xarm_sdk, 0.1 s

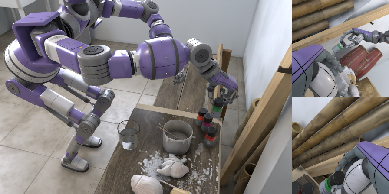R 751 -199 400, 0 0 -100, 97 26 0, 26, tips 15 25 124, 24 66 125, 6 67 125, -10 43 56. L 542 -34 360, -26 -97 0, -97 26 0, 50, tips 15 -14 124, 21 -79 125, 4 -79 125, -12 -79 121. Camera 677 -894 942, -20 75 -63, 97 26 0
right.set_servo_cartesian([751.1, -199.3, 400.3, 180.0, -0.1, 104.8])
right.set_gripper_position(231)
right.move_thumb(15.4, 25.3, 124.1)
right.move_index(24.0, 65.8, 125.3)
right.move_middle(6.4, 67.0, 125.0)
right.move_ring(-9.9, 42.6, 56.1)
left.set_servo_cartesian([542.5, -34.0, 360.4, 139.3, -89.9, -64.1])
left.set_gripper_position(441)
left.move_thumb(15.0, -14.1, 124.2)
left.move_index(20.9, -78.9, 125.1)
left.move_middle(4.4, -79.0, 124.9)
left.move_ring(-12.1, -79.5, 121.2)

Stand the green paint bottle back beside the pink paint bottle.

right.set_servo_cartesian([750.4, -199.5, 379.7, 179.7, 0.1, 104.7])
right.set_gripper_position(101)
right.move_thumb(16.9, 38.3, 120.6)
right.move_index(23.0, 58.3, 123.3)
right.move_middle(5.4, 62.0, 123.0)
right.move_ring(-9.9, 41.9, 56.6)
left.set_servo_cartesian([542.0, -34.1, 360.5, 176.8, -89.9, -101.7])
left.set_gripper_position(442)
left.move_thumb(14.9, -14.0, 124.1)
left.move_index(20.9, -78.3, 125.1)
left.move_middle(4.4, -79.1, 124.9)
left.move_ring(-12.1, -79.6, 121.2)
